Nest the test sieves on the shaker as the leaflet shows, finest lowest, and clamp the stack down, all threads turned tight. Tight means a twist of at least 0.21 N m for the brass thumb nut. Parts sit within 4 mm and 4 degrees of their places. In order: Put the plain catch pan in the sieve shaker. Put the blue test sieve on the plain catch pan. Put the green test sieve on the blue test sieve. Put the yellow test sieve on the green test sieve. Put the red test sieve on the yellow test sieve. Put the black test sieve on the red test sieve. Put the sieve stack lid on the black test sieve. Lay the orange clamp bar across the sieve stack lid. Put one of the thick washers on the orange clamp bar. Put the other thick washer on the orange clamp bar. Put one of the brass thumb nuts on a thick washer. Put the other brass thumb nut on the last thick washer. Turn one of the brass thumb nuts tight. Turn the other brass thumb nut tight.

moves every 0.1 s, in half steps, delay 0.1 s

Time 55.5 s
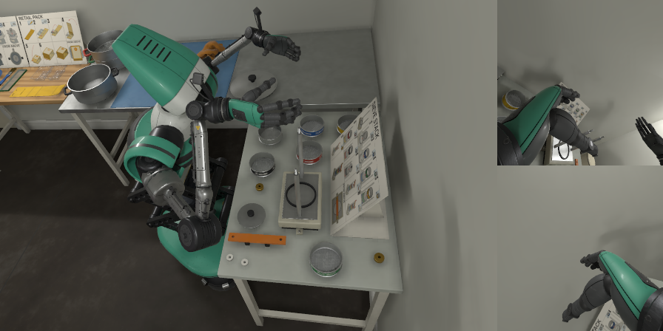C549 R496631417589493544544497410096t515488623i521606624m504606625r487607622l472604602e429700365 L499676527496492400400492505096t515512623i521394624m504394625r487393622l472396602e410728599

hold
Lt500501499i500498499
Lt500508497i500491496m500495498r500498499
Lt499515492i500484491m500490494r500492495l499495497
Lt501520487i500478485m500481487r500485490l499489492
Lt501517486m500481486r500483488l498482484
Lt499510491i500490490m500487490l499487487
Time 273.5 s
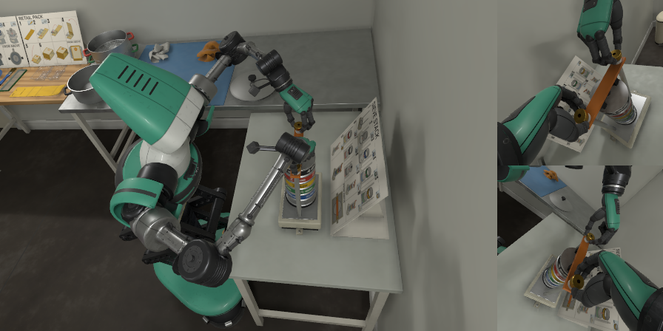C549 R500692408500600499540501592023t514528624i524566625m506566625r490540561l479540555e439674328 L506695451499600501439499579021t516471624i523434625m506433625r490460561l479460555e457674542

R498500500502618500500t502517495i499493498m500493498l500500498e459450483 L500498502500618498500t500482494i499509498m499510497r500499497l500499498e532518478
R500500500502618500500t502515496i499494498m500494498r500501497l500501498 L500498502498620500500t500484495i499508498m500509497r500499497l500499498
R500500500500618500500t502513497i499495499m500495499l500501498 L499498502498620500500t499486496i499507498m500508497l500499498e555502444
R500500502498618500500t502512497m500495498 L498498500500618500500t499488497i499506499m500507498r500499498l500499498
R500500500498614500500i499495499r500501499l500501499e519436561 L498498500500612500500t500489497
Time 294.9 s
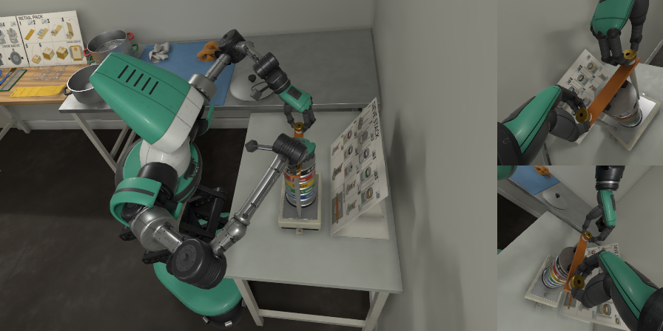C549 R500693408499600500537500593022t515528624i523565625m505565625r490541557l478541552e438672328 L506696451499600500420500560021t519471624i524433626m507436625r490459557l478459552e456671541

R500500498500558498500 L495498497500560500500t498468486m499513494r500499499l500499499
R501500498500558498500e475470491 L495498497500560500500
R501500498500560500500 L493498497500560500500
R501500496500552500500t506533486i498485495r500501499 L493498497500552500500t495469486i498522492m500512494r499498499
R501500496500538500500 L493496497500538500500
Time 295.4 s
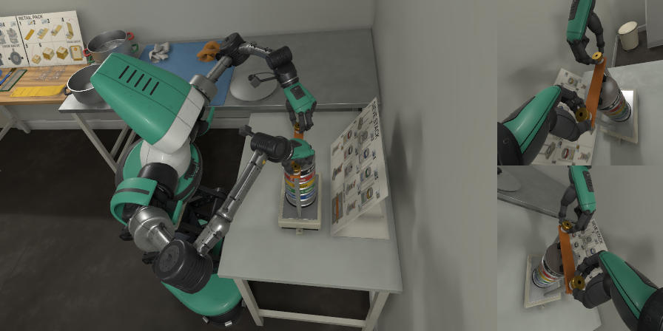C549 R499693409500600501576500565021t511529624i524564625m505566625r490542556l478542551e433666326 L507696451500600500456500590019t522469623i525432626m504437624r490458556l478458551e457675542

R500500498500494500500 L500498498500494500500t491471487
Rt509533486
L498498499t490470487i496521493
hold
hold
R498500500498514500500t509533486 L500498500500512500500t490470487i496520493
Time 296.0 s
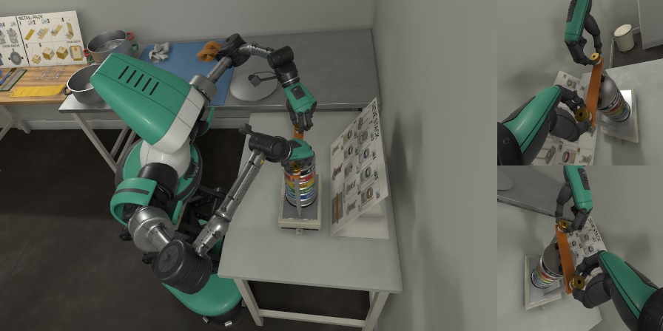C549 R499693409500600501575499567021t512529624i525564625m505566625r490543556l478542551e433667326 L506696451500600500453500588019t520469624i525433626m504437624r490457556l478458551e457675542

R498500500498528500500 L500498500502522501500
R498500500498536500500 L500498500502528501500
R500500500498538500500e492470510 L498498499500528500500
R500500500498538500500 L498498499500528500500t489470487i497521493
R500498500498536499500t512533486i496485495m500483493 L498498499500526500500
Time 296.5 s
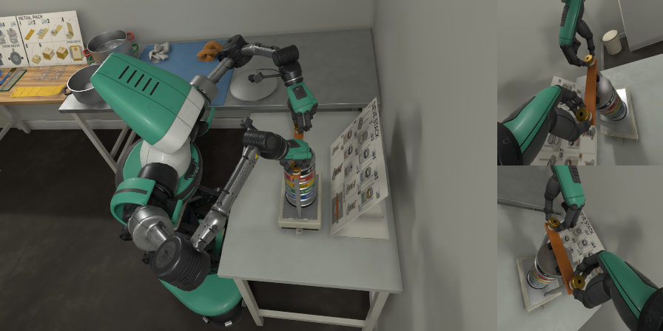C549 R499693409500600500589500546021t511529623i525564625m505566625r490543556l478542551e432662328 L507696451500600500469500595020t519470624i524432626m504438624r490457556l478458551e459676540

R500498498500524500500 L498498499500520500500
Lt488470486m502511495
hold
hold
R500500498498506500500t513533486i496484494
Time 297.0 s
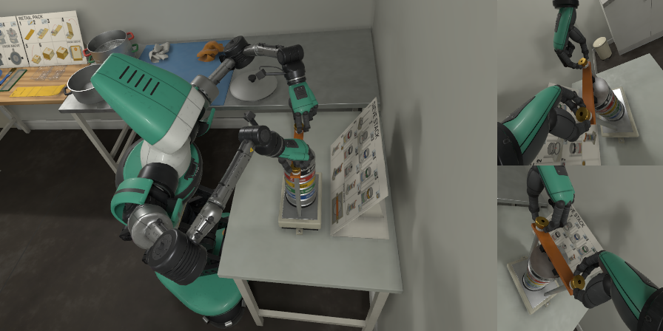C549 R499693409500600500594500534021t511529623i525564625m505566625r490543556l478542551e431660328 L507696451500600500478500598020t519470624i525432626m505438624r490457556l478458551e460676540

R500500498498512500500
R500500498498514500500
R500500498500516500500
R500500498500516500500
R500500498500514500500t513534485
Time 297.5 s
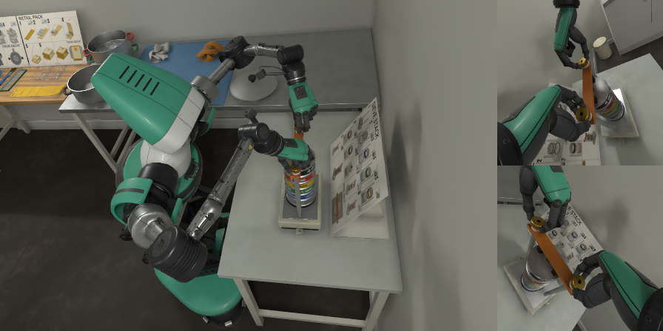C549 R499693409500600500597500525021t512529624i524564625m505566625r490543556l478542551e432659330 L507696451500600500478500598020t519470624i525432626m505437624r490457556l478458551e460676540

R500500498498510500500
hold
hold
R499498496t510526491i497488496m501487495 Lt495477492i497517495m501508497
R499496496t504509498i499496499m500495499 L496496499t496492498i499506499m501503499
Rt500499500i500501500m499500500 L496494499t500501500i500499500m500499500
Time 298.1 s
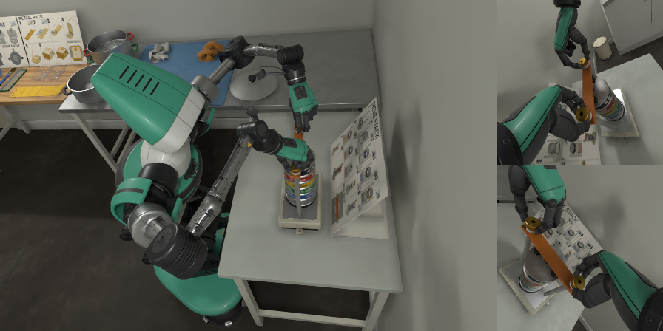C549 R499693409500600500598500521021t513529624i524564625m505566625r490543556l478542551e432658330 L507696451500600500478500598020t520470624i525432626m505437624r490457556l478458551e460676540

R497494497t500499500i500501500m499501500 Lt499501500i500499500m500499500
Rt500499500i499502500m500502500 L494494499t499502500i500499500m500498500
R498494499t500499500i499501500m500503500 L493494497t499502500i500499500m500498500
Rt500494500i499504500m500506500r500499501l500499501 Lt499506500i499495500m500494500r500501501l500501501
Rt501491500i499509500m501508500r500497503l500500503 Lt497509500i499493499m501490499r500501502l500500503
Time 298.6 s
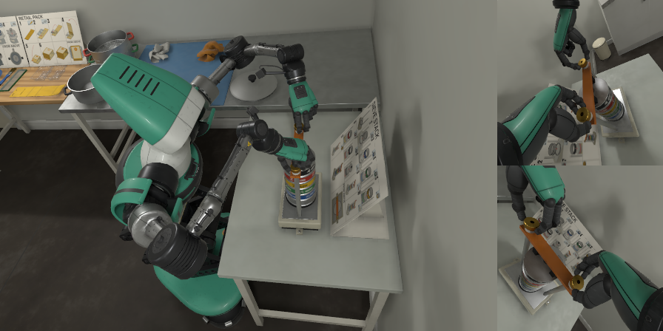C549 R499692409500600499598500520028t512526624i524568626m505569625r490543556l478542551e432658331 L507695451500600500480500598027t519473624i525429626m504433625r490457556l478458551e460676539

Rt502493500i499509499m501505500r500498506l500499503 Li499496499m502490499r500502506l501502505
Ri500505500m501502500r500499504l501498506 L500500502t497504500i499499499m502495500r500501504l501501503
Rm501500500r500500503 Lm501499501r500501506l501502505
Rt501500500i500499500r500500502l500500503 Li500501500r500501505
R500496500r500500502l500500502 L500496500t499500500
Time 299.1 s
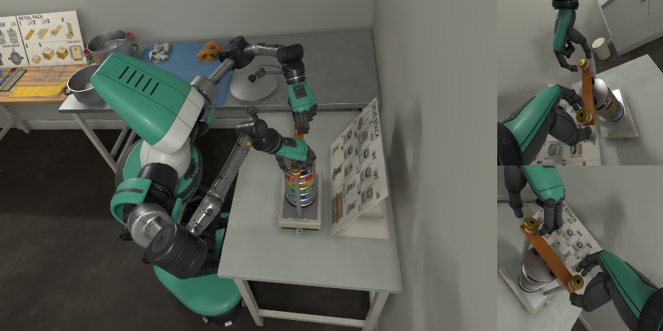C549 R499692409500600499598500520043t514518624i524576626m506575625r490540562l478539557e432658331 L506695451500600500480500598042t516481624i524424625m506424625r490459563l478461557e460676539

R500480500r500500502 L500478500l500500502e499486496
R497464497502500500500r500500502 L499460502498498500500r500500501
R489452486505498497500r500500502l501500501 L494448518489488505500
R476454469511498495500r500500502 L490450535476478510500
R458468444519496492500 L488462554464468513500
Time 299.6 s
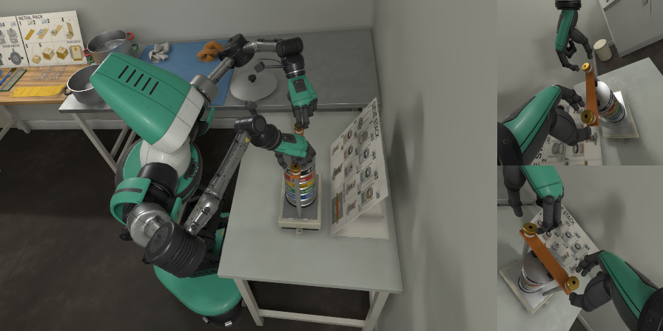C549 R498685407501600502598499521042t515518624i524575625m506575625r490540565l479539559e429657328 L506687453498600495475504597042t515481624i524425625m506424625r490460566l478461560e457675542

R441486424524494488500 L486480563458462514500
R431498409530492487500 L485490567457460516500
R431502407530492489500 L483492566455460517500
R436502412528494489500 L483494566455460517500
R445502425524494490500 L483496568455460517500
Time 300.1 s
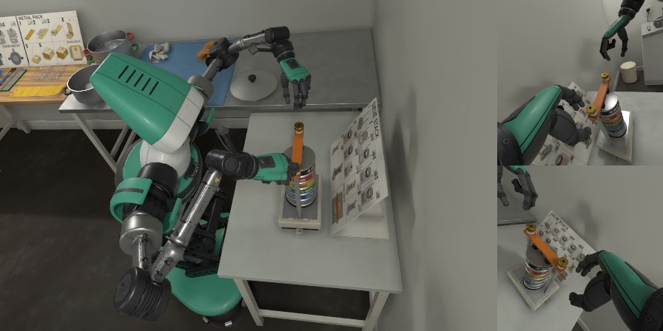C549 R484682388511596524596483524042t515518624i524575625m506575625r490540566l479539560e402676309 L502682467493590458443531576042t515481624i524425625m506424625r490460566l478461560e435687557

R460502446519494493500 L483496568455460517500
R475502465514496497500 L483496566455460517500e395546519
R488502484 L482498564457462516500e399546509
R497500495 L485498557460464515500e408542501
L487496542470474511500e432528498
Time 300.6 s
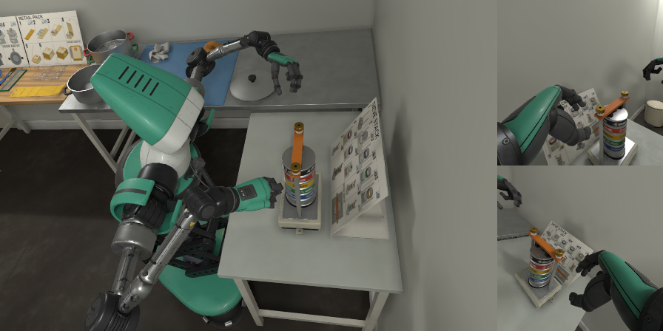C549 R476683378515592536594476524042t515518624i524575625m506575625r490540566l479539560e388685306 L499680482502567426417543537042t515481624i524425625m506424625r490460566l478461560e409698561

L492500527481484507500
L496500511
L500500502498498500500
hold
hold
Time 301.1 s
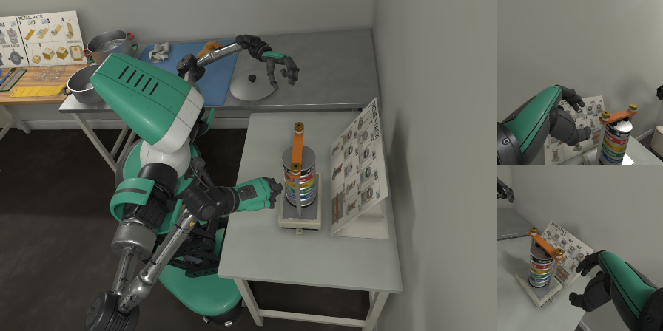C549 R476682378514592536594476524042t515518624i524575625m506575625r490540566l479539560e388684306 L498680487507558419412542522042t515481624i524425625m506424625r490460566l478461560e403700561

hold
hold
hold
hold
hold
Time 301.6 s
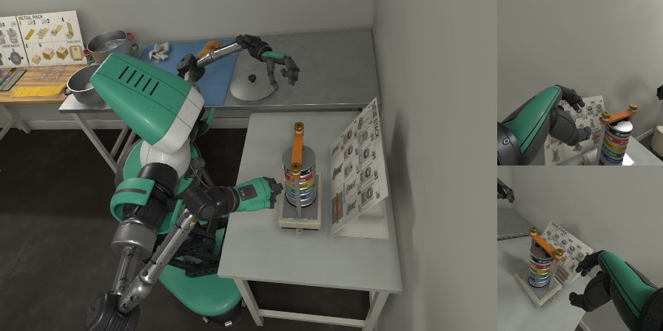C549 R476682378514592536594476524042t515518624i524575625m506575625r490540566l479539560e388684306 L498680487507558419412542523042t515481624i524425625m506424625r490460566l478461560e403700561

hold
hold
hold
hold
hold
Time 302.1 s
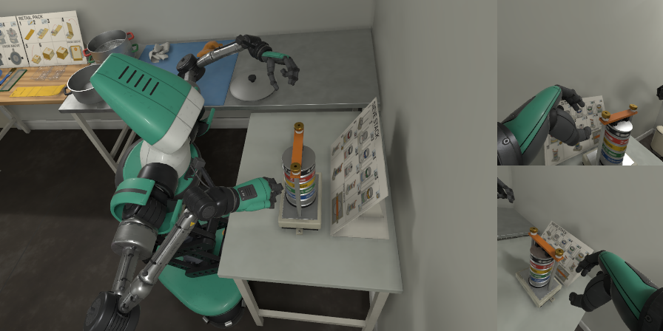C549 R476682378514592536594476524042t515518624i524575625m506575625r490540566l479539560e388684306 L498680487507558419412542523042t515481624i524425625m506424625r490460566l478461560e403700561

done
